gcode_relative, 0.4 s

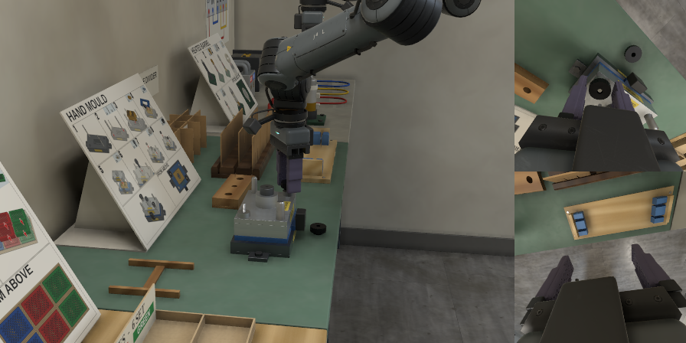R 250 -199 284, 0 0 -100, 0 -100 0, 94. L 265 197 94, -1 -1 -100, -47 88 0, 41. Base. Camera 148 1473 536, 13 -94 -31, -99 -14 1

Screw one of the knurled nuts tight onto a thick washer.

T2 G91 G1 X-0.2 Y-0.3 Z0.2 A0.2 B-0.1 C51.1 S41.0
